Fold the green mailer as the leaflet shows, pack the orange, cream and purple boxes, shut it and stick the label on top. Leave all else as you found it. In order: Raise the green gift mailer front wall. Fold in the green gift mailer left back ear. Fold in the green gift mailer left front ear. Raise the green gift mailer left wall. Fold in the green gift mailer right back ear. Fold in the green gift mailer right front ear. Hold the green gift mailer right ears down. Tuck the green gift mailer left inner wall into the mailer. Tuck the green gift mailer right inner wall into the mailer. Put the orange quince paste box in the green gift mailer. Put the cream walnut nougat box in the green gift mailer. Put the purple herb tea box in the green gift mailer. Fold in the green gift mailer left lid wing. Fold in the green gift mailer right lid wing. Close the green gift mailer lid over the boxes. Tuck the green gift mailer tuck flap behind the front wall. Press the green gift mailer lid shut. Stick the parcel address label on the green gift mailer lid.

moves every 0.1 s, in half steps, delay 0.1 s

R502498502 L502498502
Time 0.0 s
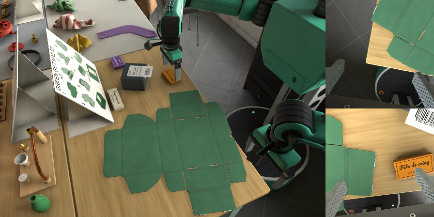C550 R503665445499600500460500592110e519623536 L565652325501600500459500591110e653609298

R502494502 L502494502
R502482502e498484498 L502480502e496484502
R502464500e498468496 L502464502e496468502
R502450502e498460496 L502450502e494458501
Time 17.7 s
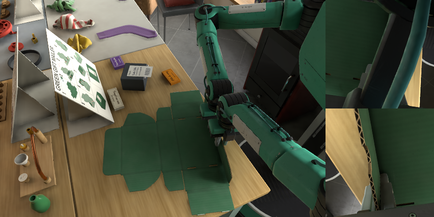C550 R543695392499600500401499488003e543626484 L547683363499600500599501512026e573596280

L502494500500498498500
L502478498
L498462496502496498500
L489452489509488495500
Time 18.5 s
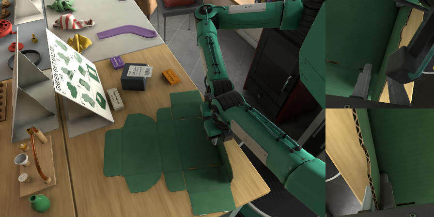C550 R544695392499600500401499488002e543626483 L542674358507599512596490528025e579596271

L434506445543444472500e539558452
L432504444541444470500e534558461
L430500444541444472500
L430500444543442472500
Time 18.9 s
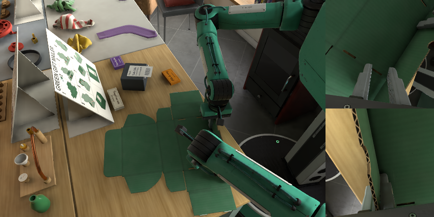C550 R544695392499600500401499488002e543626484 L529675347515588545574460554025e587607261

L430502444543442472500
L428500444541444472500e515550492
R502500502498500498500 L426500442541444472500
R502488504492500497500 L422500439543444472500e512570503
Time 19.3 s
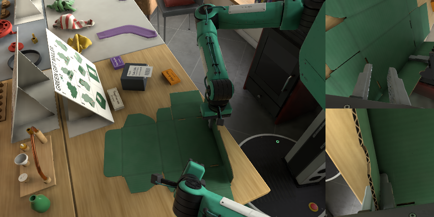C550 R544695392499600500401499488002e544626484 L514675335507567574538430561025e592618257

R500476504484500496500 L426502442541446474500e511584509
R499466506480500496500 L425510448537450476500e504590523
R501462506478500496500 L428520458530460481500e490584537
R501460508478500496500 L435536473517476488500e470574557
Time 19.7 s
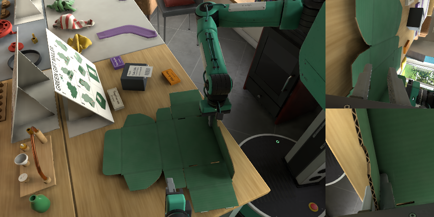C550 R543691392501600492401500487002e545625489 L497676322485544589501411545025e595633258

R501462506478500498500 L447542488507490495500e457554566
R501468506482500498500 L462538500
R502476504486500497500 L475524503
L489510505
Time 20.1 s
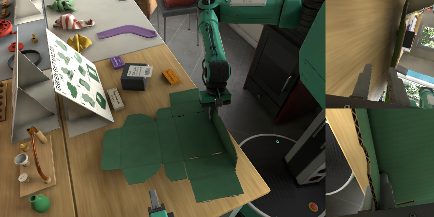C550 R543683394502598478401499487002e549624498 L485684317478537590491407536025e589645268

hold
R504500500498500500500 L504498502500500500500
R504498500
hold
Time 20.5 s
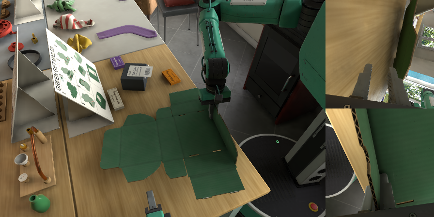C550 R543682394503597476401500487002e549624500 L484686317478538590491407536025e587645271

R502498500
hold
hold
L502496502
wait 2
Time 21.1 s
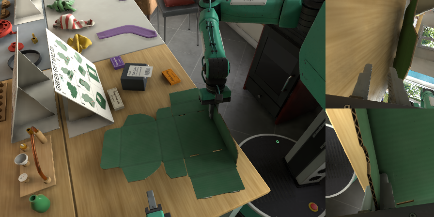C550 R543682394503597476401500487002e549624500 L484686317478537590491407536025e587645271

hold
L500496520500500500475
L494496540
L490498559
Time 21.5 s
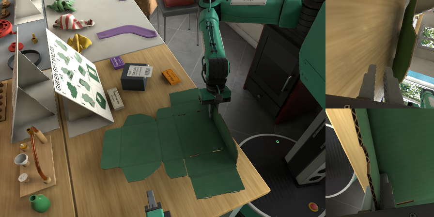C550 R543682394503597476401500487002e549624500 L483685320478537590491407536002e587645271

L487498569
L486498577
L486494573e474500531
L493484562500502500500e480492522
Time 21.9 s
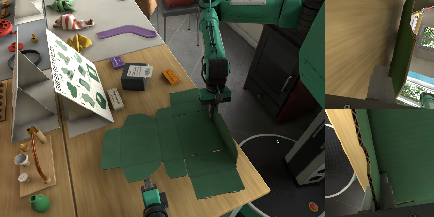C550 R543682394503597476401500487002e549624500 L480686334478537590491407536000e584647276

R502500500 L505468547500504502500
R502512498504500500500 L519452528500508502500
R504524496512500501500 L531444511500510500500
R505532494518500500500 L544436505500512500500
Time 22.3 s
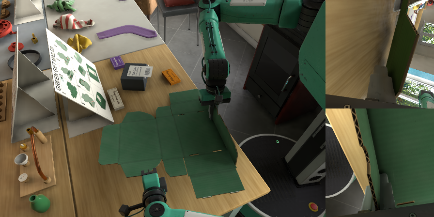C550 R543684394502597477401499487002e549625499 L481679343481537591493407537000e582645277

R502534496522500500500 L558434506500514500500
R502536498524502501500 L570438507496516500500e523470458
R502534498524502501500 L577446510494516499500e527468457
R500532498522502500500 L581466513492516499500e528474461
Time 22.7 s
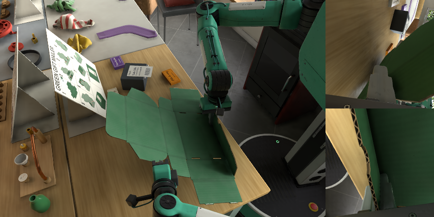C550 R544691393500600490401499487003e546626491 L493666344490539591496408539000e587640268

R502524498518500502500 L579484513492514499500
R502514498508500521500 L567504515492510499500
R502506498500498540500 L558520522492506499500
R502502498497496548500 L553534530490504497500
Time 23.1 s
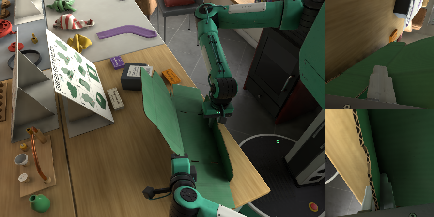C550 R544694392488599497401488489002e544626485 L507664345496543590499410543000e594636259

R500500498499496546500 L549542531488504497500
R498498498499496544500e493498473 L541548531488502497500
R498496496499496546500 L535550528487500495500
R499496494496496552500 L531554526487498495500
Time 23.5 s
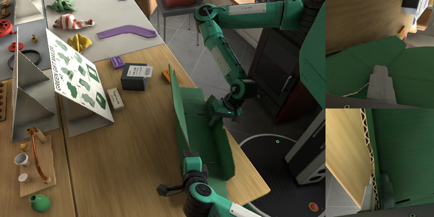C550 R544694393456590495411456491004e543626484 L515671348494546588499411546000e599638256

R499496494496496552500 L528556523487498495500e498500502
R499496494497494544500 L520554520488498495500
R499496492499494532500 L514546520488498495500
R497494490498496518500 L510536517
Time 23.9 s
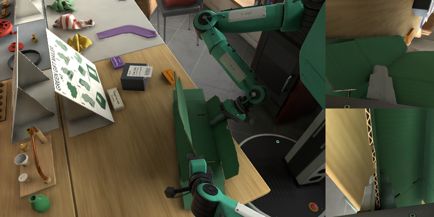C550 R544693393430571493429430492004e543630478 L518680349491549587497413549000e602639255

L508522515
R495494491500494504500 L495512508488500495500
R495494491500494502500 L482506498487498495500
R497496494501494492500 L470506483486498497500
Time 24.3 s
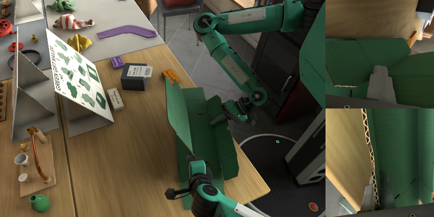C550 R544693393427568492432427493004e543631476 L517682349489551585495414551000e602640255

R498498496504494478500 L465508468488498497500
R500502498506494464500 L463514456490496497500
R500504500507496452500e501470526 L467516450490490497500
R502504500510498447500 L471516455488476497500e503480490
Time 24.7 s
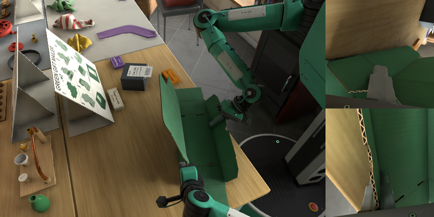C550 R544694392441580492420440491003e543629479 L510683341488555583492416554000e600639256

R504506502512500443500 L478514459485464494500
R504508502512500443500 L484514462485456494500
R502508504512500445500 L488512462484456496500
R502506504511500453500 L509500471488466497500
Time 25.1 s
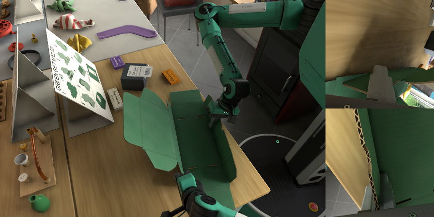C550 R544695392477597495404477488003e543625484 L505686333470563571474422558000e602634253

R502508504508500461500 L532486485492480497500
R502508502507500477500 L551478510496496500500
L557474532498508500500
L550482556500516500500e494488501
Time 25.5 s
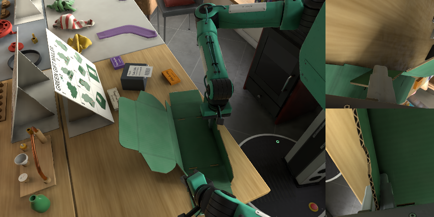C550 R544695392500600499401500487003e544625484 L512684331463567564467426558000e608627247

L533490570500520500500e472496515
L512500576500518500500
L496510578500514498500
L476518570500508498500
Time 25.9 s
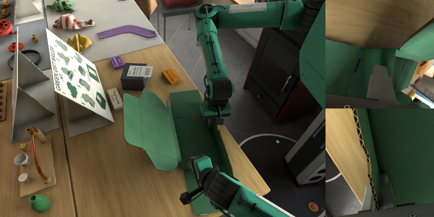C550 R544695392500600499401499487002e544625484 L518682345471567568474426562000e605626249

L464522558500504500500
L461522540
L469520523
L483512508
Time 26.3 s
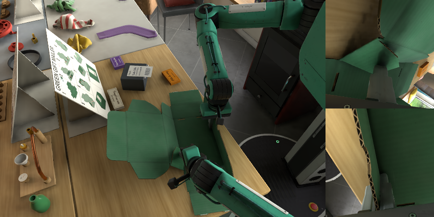C550 R544695392500600499401500487002e543625484 L510687356473567569476426563000e594630258

hold
hold
hold
hold
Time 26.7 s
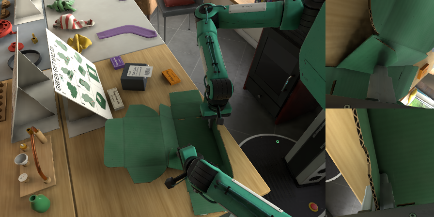C550 R544695392500600499401499487002e543625484 L509688356473567569476426562000e593632259

hold
L500500500
hold
L500500500
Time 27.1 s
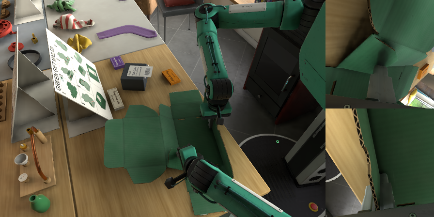C550 R544695392500600499401499487002e543625484 L509688356473567569476426562000e593632259

hold
hold
hold
L504500478
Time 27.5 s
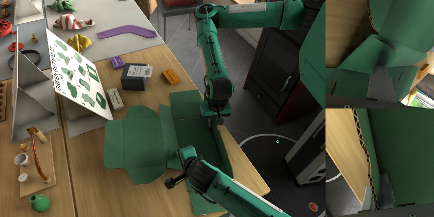C550 R544695392500600499401499487002e543625484 L509688356473567569476426562000e593632259

L507500454
L510498429e537498470
L515498415e544498466
L534496411500504500500e557496460
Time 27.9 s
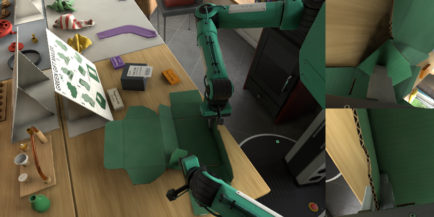C550 R544695392500600499401500487002e543625484 L510688345473567569476426562000e597632255

L557496418500510500500e567498457
L585492435500516500500e573492456
L605492455500520500500e579486456
L616490464500522500500
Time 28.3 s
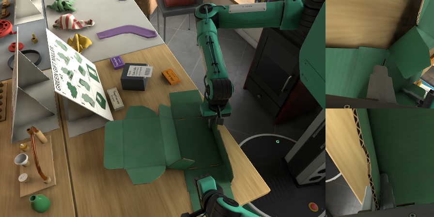C550 R544695392500600499401500487002e544625484 L524687329479567571481426564000e612630246

L618490466500524500500
L613492476500520500500
L606494489500514498500
L593496510
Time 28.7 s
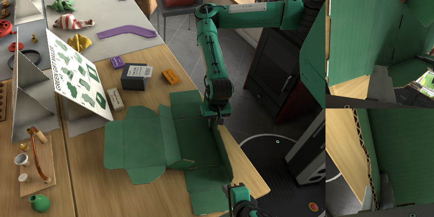C550 R544695392500600499401499487002e544625484 L548686323488567574491426566000e630627238

L575498530
L538500556e492496501
L499500568
L463498548
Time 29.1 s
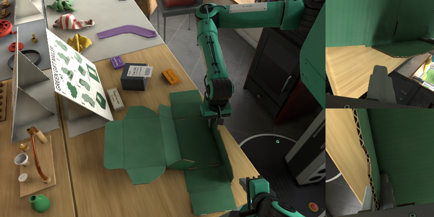C550 R544695392499600499401499487002e544625484 L560685331490567574491425566000e638624236

L444498518
L431496505
L426498510
L429498529
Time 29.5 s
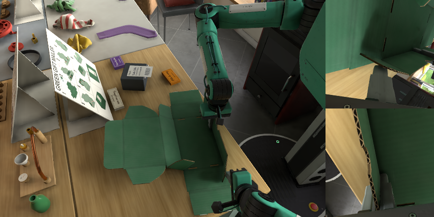C550 R543695392500600499401500488002e543625484 L548686335491567574491425566000e626628239

L439498548
L459498566e434510533
L480498576e440504532
L504498577
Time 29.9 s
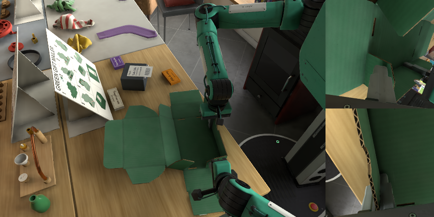C550 R543695392500600499401500488002e543625484 L537686345491567574491426566000e613631246

L523498571
L532498556
L532498538
L520498518
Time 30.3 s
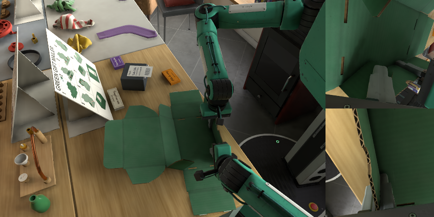C550 R543695392499600499401499488002e543625484 L541686358490567574491426566000e606631250

hold
hold
hold
L504500482
L506500462
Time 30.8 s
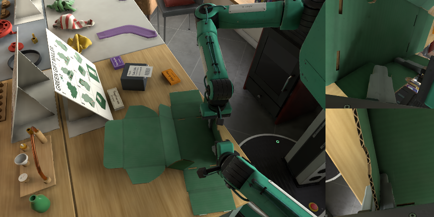C550 R543695392499600499401499488002e543625484 L542685360490567574491426566000e606631250

L509498439
L510498423
L510500411e556484470
L503500402502500500500
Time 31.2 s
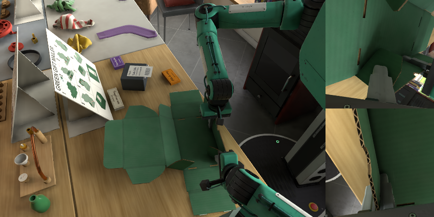C550 R543695392499600499401499488002e543625484 L544685348490567574491426566000e614630245

L485500394506500501500
L472502390510502501500
L466502390512500503500
L467504394512500503500
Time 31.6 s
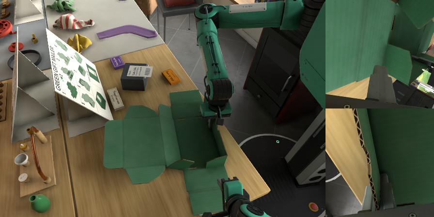C550 R543695392499600499401499488002e543625484 L541686326490564577492423563000e625629240

L476508405510500501500e506504499
R504506504 L486512424506500501500
R504498504498500498500 L496512443
R503488506492500497500 L504512464500500500500
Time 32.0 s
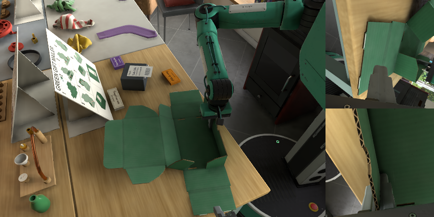C550 R543695392499600499401499488002e543625484 L536687305489557581493418557000e628630239

R502478504486500499500 L504506482
R502474504484500498500 L502500500
R502474504486500497500 L500496520
R502478504488500497500 L496496540
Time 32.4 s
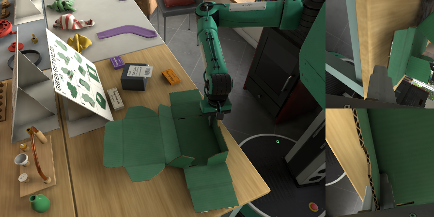C550 R544691392500600492401499487002e545625489 L536689300489557581493418557000e629631239

R502488502492500499500 L494496554
L493496564
L493492566498500500500e475502509
L493488568e469498511
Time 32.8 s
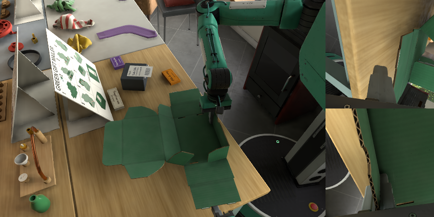C550 R544688393501599488401500487002e546625492 L535689310489557581493418557000e626632240

R500506496500500500500 L496480574496500500500
R501514492504500500500 L498480578492500499500
R501520492508500501500e491504473 L496478574492502499500
R502526498512498501500e489500467 L493478566494502499500
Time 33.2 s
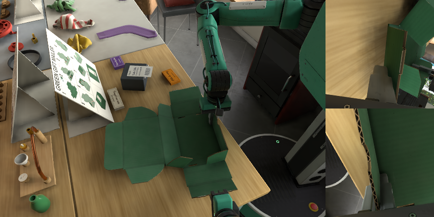C550 R543690393501600491401500488002e545625490 L533686323489560579492420560000e621631242

R502524498512498501500 L495484564496500500500
R504520498512498501500 L495490562496500500500
L496494554496500500500
R502508502 L496496542
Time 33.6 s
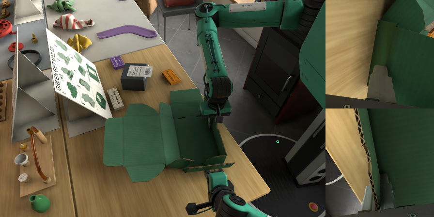C550 R544694392500600496401499489003e544625486 L532682336490563577492422563000e614630245

L497496524498500500500
hold
L502500502
hold
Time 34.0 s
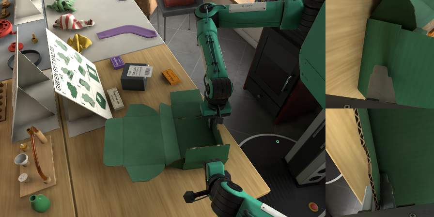C550 R544695392500600497401499488003e544625485 L531682342490564576492424564000e610630247

L504500498500500500530
L515504488
L527506475502500500500
L542510460504500500500
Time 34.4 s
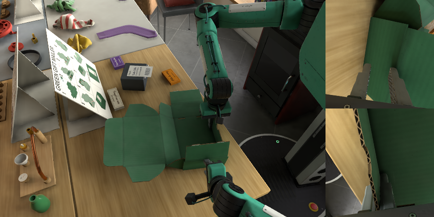C550 R544695392500600498401500488003e544625485 L532682340490564576492423564030e612630246

L555514454504500500500e559494472
L567508457500500500500e563484471
L578500466496502500500e565478473
L590490484488502499500
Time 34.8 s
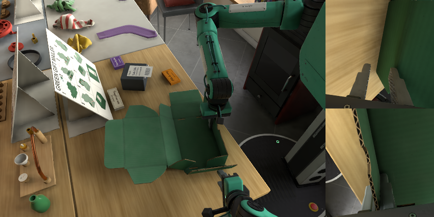C550 R544695392500600498401500487002e544625485 L545685331490563577492423563030e624628240

L590478504482506502500
L565468529473522511500
L533462546464542520500
L502460559459554528500
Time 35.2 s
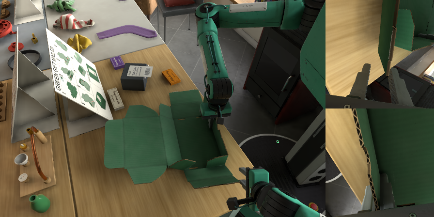C550 R544695392500600498401499487002e544625485 L560680333493574567503433574030e634622237

L485458563458562534500e385484540
L479458562458562534500e380474547
L479460560458562532500e379470559
L478472558461564528500e384472566
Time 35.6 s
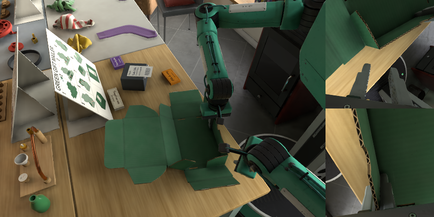C550 R544695392500600498401500487002e544625484 L557672345498590543550464579030e613619243

L476488552463566522500e391476575
L477504546466566514500e403482576
L479512542469566509500e413480577
L478516540469566507500
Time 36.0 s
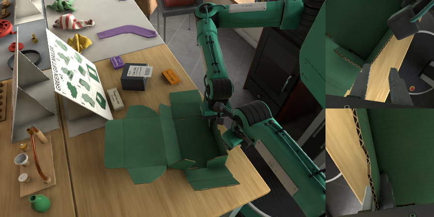C550 R544695392500600498401500487002e544625484 L552670355500598519586490551030e590613258

L478520538471562507500
L483538528479544506500
L492560515490526503500
L498572504496510502500
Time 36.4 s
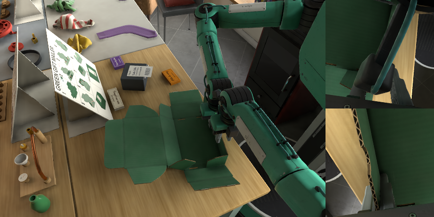C550 R544695392500600498401500487002e543625484 L548677362500600501599500516030e576611273

L500572502
L502560502
L502544500e500520504
L500520500
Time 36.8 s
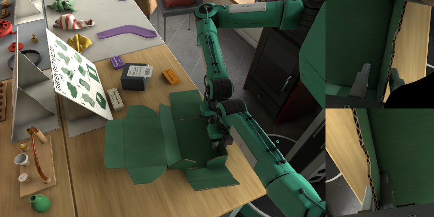C550 R544695392500600498401500487002e543625484 L547691362500600500599500513030e575619276

hold
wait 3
R502504502 L502500500500500500470
R502502500
R502500500
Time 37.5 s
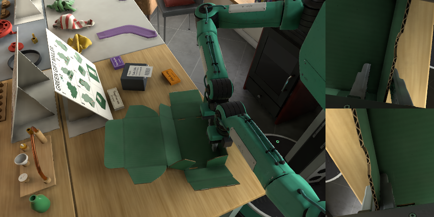C550 R544695392500600498401500487002e543625484 L547693362500600500599500513029e575620276

hold
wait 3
R502498500500500500500
hold
hold
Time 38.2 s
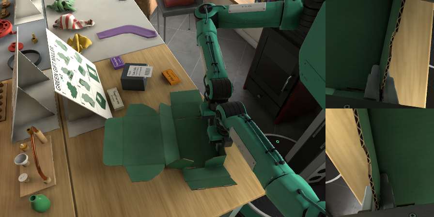C550 R543695392499600498401499489002e543625484 L548693362500600500599500512002e575620276

hold
R502498500500500500500
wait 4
R502498500500500500510
R502498500500500500505
R504488500502498498500
